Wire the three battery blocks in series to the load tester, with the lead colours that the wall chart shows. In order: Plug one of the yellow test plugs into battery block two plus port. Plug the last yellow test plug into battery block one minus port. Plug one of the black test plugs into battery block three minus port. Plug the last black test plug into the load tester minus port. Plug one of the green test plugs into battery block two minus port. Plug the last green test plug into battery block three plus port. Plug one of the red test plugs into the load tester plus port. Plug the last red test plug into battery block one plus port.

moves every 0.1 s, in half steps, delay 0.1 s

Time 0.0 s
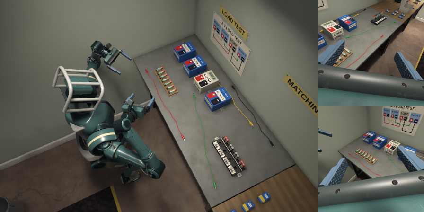C560 R459749410537530588593485466110e471790326 L425777485579539453446510417110e352821536

hold
B502499497
B507498489
B514496477
B521493465
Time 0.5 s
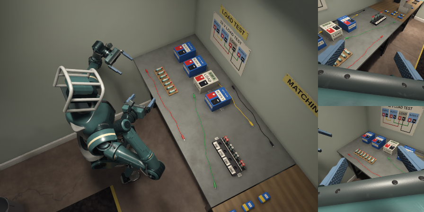C560 R461748408539530587592484464110e471790325 L428777484578538451444510418110e355821536

B527490455
B533488446
B538486437
B542484430
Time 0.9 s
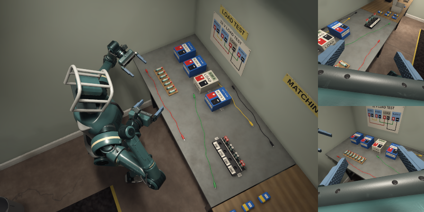C560 R473749395551530580586484451110e471790313 L451777476571539441433510426110e383821538

B545483425
B546482422
B547482421
B547482421
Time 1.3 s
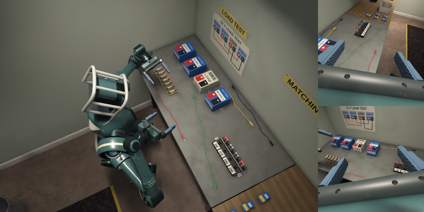C560 R489749372568530567573485433110e469790293 L485777455556539426418510443110e431820531

B546482422
B544482426
B541484431
B537486438
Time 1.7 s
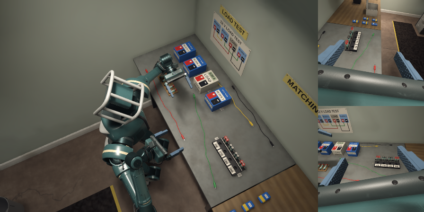C560 R498749345581530550556485418110e461790273 L514777427538539416407510463110e479820514

B532489446
B527491456
B521493466
B514495477
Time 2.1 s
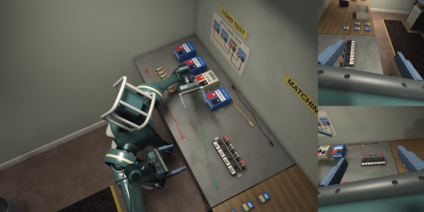C560 R501749327588530537543485411110e452790260 L529777405524539411403510478110e510820494

B506498489
hold
hold
hold
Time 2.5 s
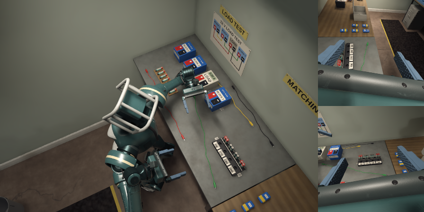C560 R501749324589530534540485410110e450790257 L532777401522539410402510481110e517820488

hold
hold
hold
L514510503501498502500
L532524505504498502492
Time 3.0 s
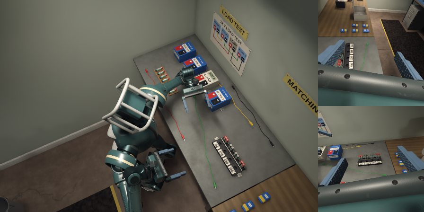C560 R501749324589530534540485410110e450790257 L532777401522539410402510481110e517821489

L560546509507496503500
L583562510510494505487
L601576513512492507500
L610582515513492506493
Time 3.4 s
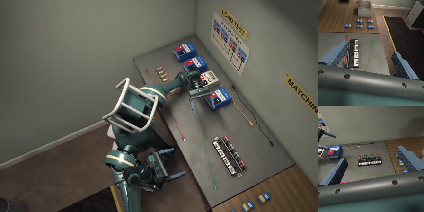C560 R501749324589530534540485410110e450790257 L543785403523543413403509478095e515825488

L612586515514490507500
L614584514514490507494
L614584514513490506500e516508477
L614586514513490506492e523508469
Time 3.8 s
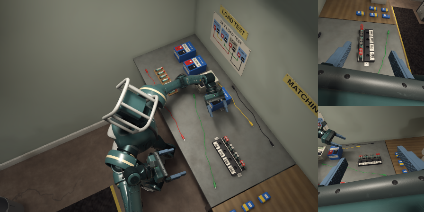C560 R501749324589530534540485410110e450790257 L567803406525553419404505473082e514828486

L615586516513490508500e529504464
L614584517513490508493e536498460
L612582515514490507500
L614582514513490506494
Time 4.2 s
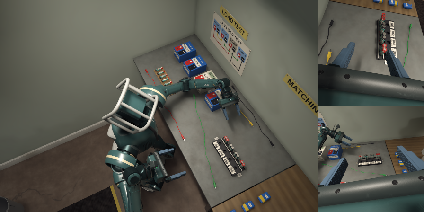C560 R501749323589530534540485410110e450790257 L591821409527561426405502468066e520829479

L614584514513490506500
L608586516513490506497
L596584516510490505500
L580578517509492503500
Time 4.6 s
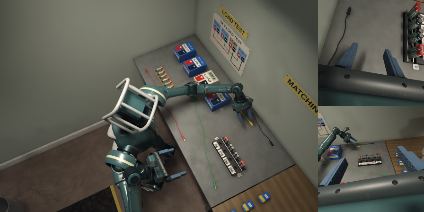C560 R502749323589530534540485410110e450790257 L615839412528569433408501462057e530825466

L555562515507494503500
L531540511506496501500
L513518506
L506504501
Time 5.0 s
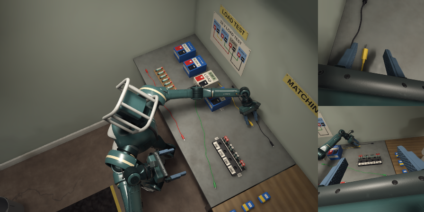C560 R502749323589530534540485410110e450790257 L627853415528573438409499459057e537819456

L503500501500498500500
hold
L502500499500500500487
L503506501
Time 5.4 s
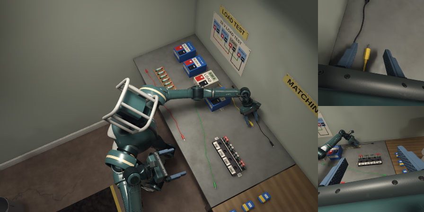C560 R501749323589530534540485410110e450790257 L628854416529573438409500458057e537819455

L505512504500500500475
L505520504
L504524502500500500489
L501526502
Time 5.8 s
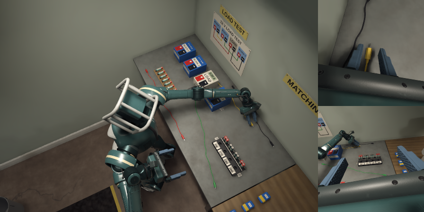C560 R501749323589530534540485410110e450790257 L628856416529573438409500458032e538818454

L501524502
L500518500
L500512500
hold
